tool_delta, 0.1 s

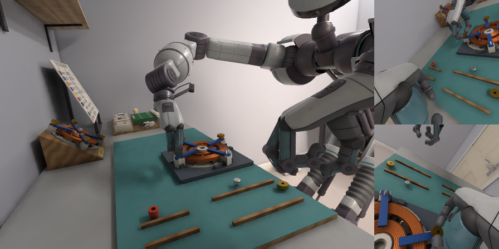R -52 242 600, 1 100 1, 10 1 -99, 8, tips 24 38 132, 27 78 135, 9 55 79. L 187 187 316, 0 100 0, 98 0 -20, 17, tips 24 -32 133, 26 -84 135, 9 -54 93. Base. Camera 313, -2 25 97, 100 9 0

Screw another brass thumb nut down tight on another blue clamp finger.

R500500502499500528492t501507497i501491496m500501500 L499500500500500500499t500500500i500500500m500500499 B500500500
